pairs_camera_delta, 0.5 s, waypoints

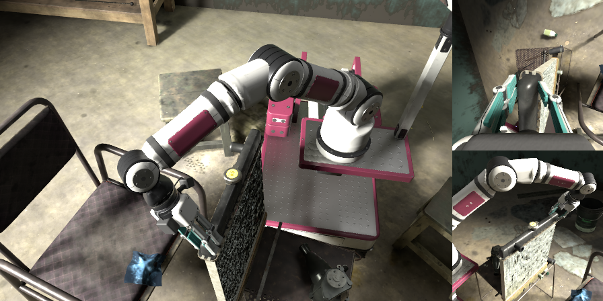R -49 209 886, 49 69 53, -80 11 59, 42. Camera 1696, -1 -64 -77

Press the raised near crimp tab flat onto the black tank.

position x=+1 y=+4 z=+6 rotation rx=+0.2 ry=+0.5 rz=-0.3 grip=-5
